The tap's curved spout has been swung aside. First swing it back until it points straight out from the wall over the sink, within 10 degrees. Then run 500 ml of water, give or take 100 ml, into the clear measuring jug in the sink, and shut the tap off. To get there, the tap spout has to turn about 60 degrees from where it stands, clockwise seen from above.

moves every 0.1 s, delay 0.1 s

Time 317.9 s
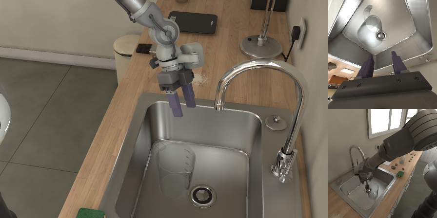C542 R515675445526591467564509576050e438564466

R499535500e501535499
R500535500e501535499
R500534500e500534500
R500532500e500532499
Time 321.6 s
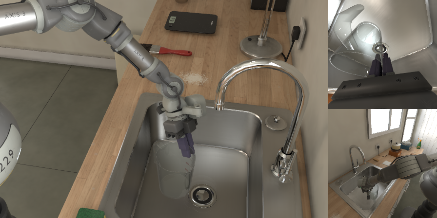C542 R519714440526591467565509575009e443602460

hold
R500495500
R500490500500500500497
R500486500
R500484500
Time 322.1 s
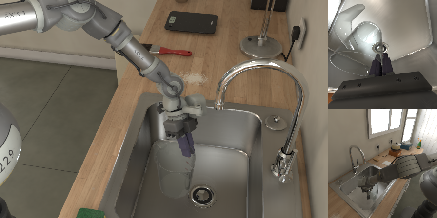C542 R519714440526591467565509575009e443601461

R499488499
hold
hold
R500499500
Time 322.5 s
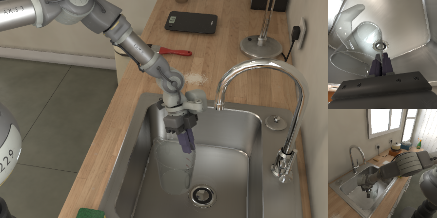C542 R519710440526591468565508575009e442598461

hold
hold
R507499497500497500500
R516499495500494500500
R529499491500490500500
